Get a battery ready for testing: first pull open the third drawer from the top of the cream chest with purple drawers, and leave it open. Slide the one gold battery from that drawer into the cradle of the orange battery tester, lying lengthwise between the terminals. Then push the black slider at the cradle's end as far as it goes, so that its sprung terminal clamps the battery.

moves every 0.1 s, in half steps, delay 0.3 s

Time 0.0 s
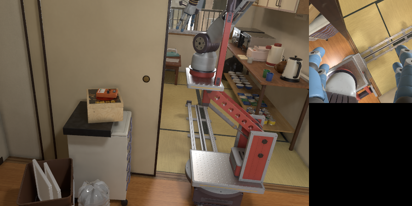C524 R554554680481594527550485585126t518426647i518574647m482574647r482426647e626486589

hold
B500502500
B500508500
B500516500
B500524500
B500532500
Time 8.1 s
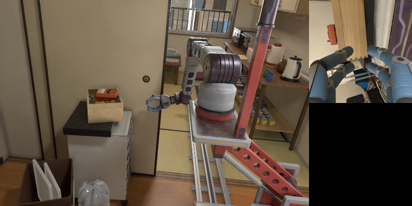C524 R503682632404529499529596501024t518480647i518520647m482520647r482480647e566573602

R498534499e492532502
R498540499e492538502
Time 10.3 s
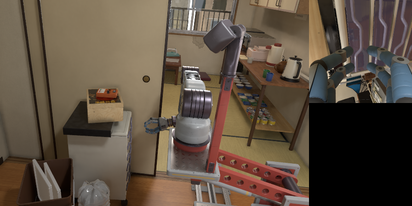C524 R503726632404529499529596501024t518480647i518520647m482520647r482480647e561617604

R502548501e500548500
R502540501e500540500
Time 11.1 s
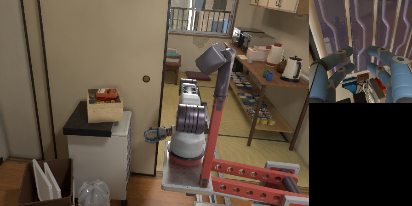C524 R503746632404529499529596500024t518480647i518520647m482520647r482480647e561636604

R503538499e500536500
R502544501e500542500
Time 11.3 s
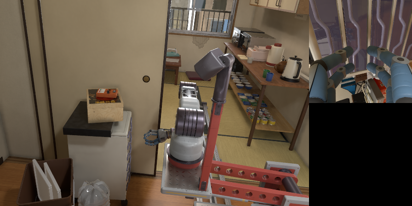C524 R503750632404529499529596500024t518480647i518520647m482520647r482480647e561641604

R500550500e500548500
R500546500e500546500
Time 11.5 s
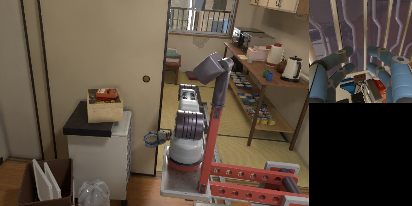C524 R503754632404529499529596500024t518480647i518520647m482520647r482480647e561644604

R500542500e500540500
R500534500e503532499
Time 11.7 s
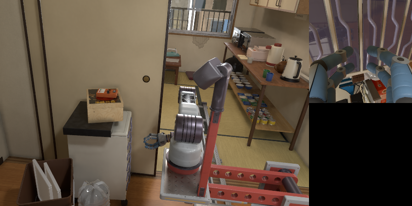C524 R503759632404529499529596500024t518480647i518520647m482520647r482480647e561649604

R500528500
R500518500e500516500
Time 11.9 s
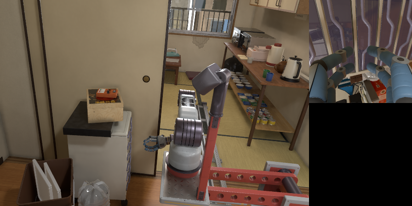C524 R503763632404529499529596500024t518480647i518520647m482520647r482480647e561654604

R500510500e500510500
hold
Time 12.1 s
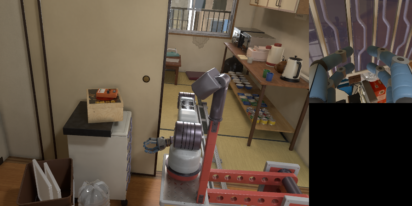C524 R503767632404529499529596500024t518480647i518520647m482520647r482480647e561657604

hold
hold
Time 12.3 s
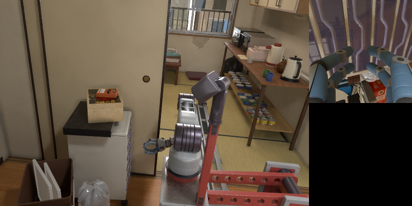C524 R503769632404529499529596501024t518480647i518520647m482520647r482480647e561659604

hold
R482510504500500504500
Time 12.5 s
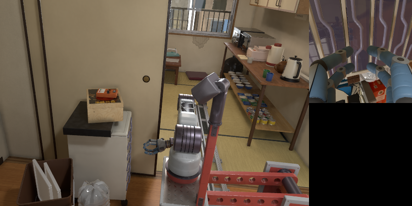C524 R503769632404529499529596501024t518480647i518520647m482520647r482480647e561660604

R459520508500500509500
R438530510500502513500
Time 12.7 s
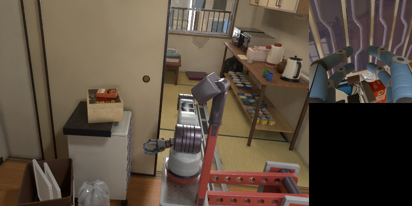C524 R503769632404529499529596500024t518480647i518520647m482520647r482480647e561660604

R427532513501502514500
R424534514500502516500
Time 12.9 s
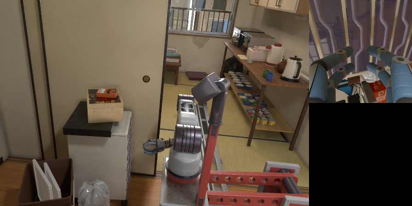C524 R501771633404527498527596500024t518480647i518520647m482520647r482480647e560661604

R430530512500502513500t500502500i500498500m500498500r500502500
R442522507500502509500t500505500i500494500m500494500r500506500
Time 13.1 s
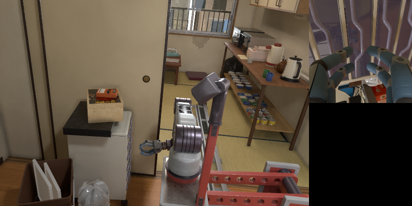C524 R495773634403523499523597500024t518480647i518520647m482520647r482480647e556666604

R451512506502502505500
R462508502t500505500i500494500m500494500r500506500
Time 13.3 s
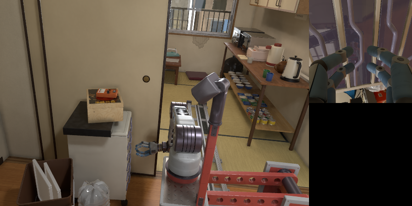C524 R487777635402517499517598500024t518480647i518520647m482520647r482480647e550674604

R469504499t500505500i500494500m500494500r500506500
R480502498t500505500i500494500m500494500r500506500
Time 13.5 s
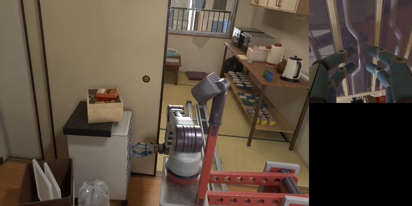C524 R481778636401515499515599500018t518483647i518517647m482517647r482483647e546679603

Rt500499500i500494500m500494500r500501500
Rt500504498i500493497m500493497r500507497
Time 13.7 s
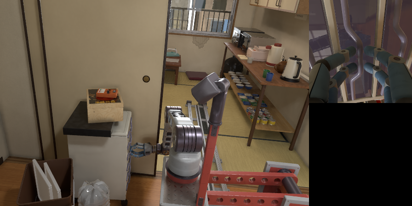C524 R477779636401514500514599501012t518486647i518513647m482513647r482486647e543680602

Rt500515493i500479489m500479489r500521489
Rt500524487i500468479m500468479r500534479
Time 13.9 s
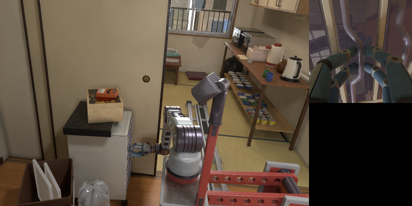C524 R476779636401514500514599501007t518488647i518511647m482511647r482489647e541681602

R504500502t500526485i500465476m500465476r500537476
R507500499t500524486r500535477
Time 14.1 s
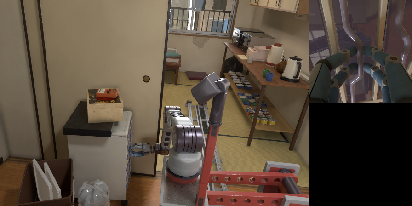C524 R476779636401514500514599500006t518488646i518510647m482510647r482489647e541681602

R513502500t500523487r500534478
R521502500
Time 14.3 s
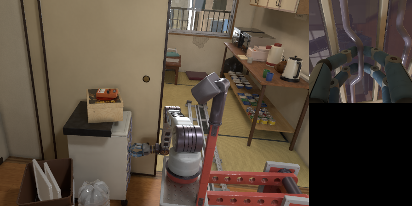C524 R475779636401514500514599501002t518490645i518509646m482509646r482491646e541681602

R538502500
R556502501
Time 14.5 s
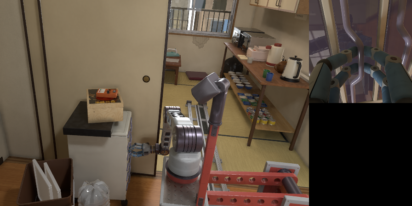C524 R476779636401514500514599501002t518491645i518509646m482509646r482491645e541681602

R580502500
R596502499
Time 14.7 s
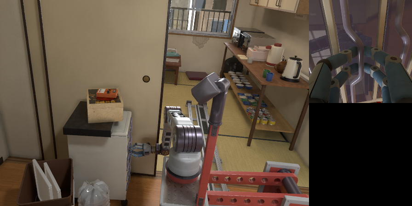C524 R477779636401514500514599501002t518491645i518509646m482509646r482491645e542681602

R609502500498500499500
R612502499
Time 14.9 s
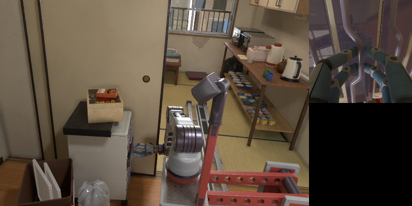C524 R483779636401514500514599501002t518491645i518509646m482509646r482491645e545681602

R614502500
R614502500
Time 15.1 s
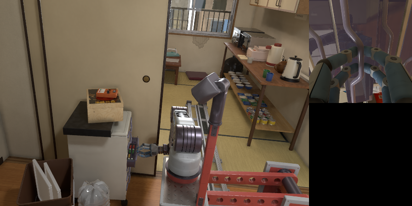C524 R492779636401514500514599501002t518491645i518509646m482509646r482491645e552681602

R616502499
R615502498
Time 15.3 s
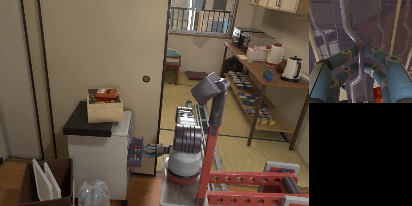C524 R503779636401514500514599500002t518491645i518509646m482509646r482491645e560681602

R605502500
R591502499
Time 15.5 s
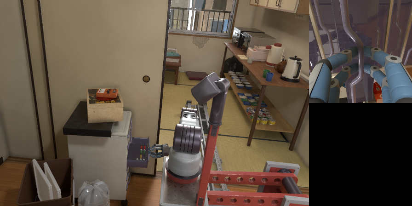C524 R514779636401513500513599500002t518491645i518509646m482509646r482491645e568682601

R569502499
R551502498
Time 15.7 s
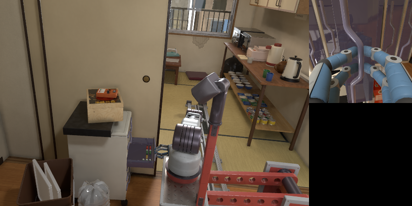C524 R525779636401513500513599500002t518491645i518509646m482509646r482491645e576683599

R529502497
hold
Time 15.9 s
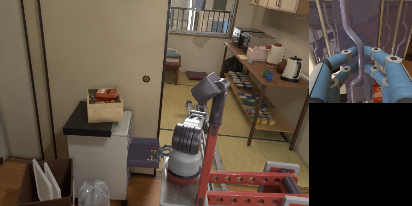C524 R533779636401513500513599500002t518491645i518509646m482509646r482491645e581684597

hold
Rt500517491i500472483m500472483r500526485
